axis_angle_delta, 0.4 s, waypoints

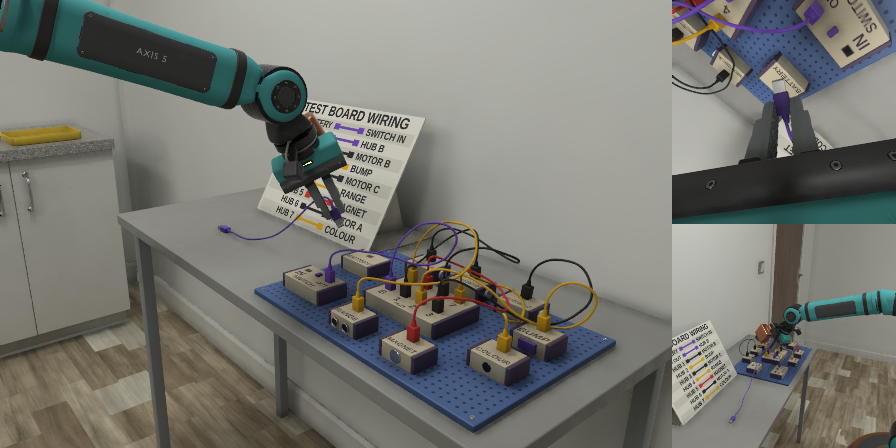R 616 -394 908, 39 -28 -88, -38 82 -43, 14. Camera -285 -760 1199, 88 35 -31, 37 -93 0

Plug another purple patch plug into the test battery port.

position: 1.6 -2.7 0.4; rotation: 0.17 -0.81 -0.57 21.2; gripper: 0.0
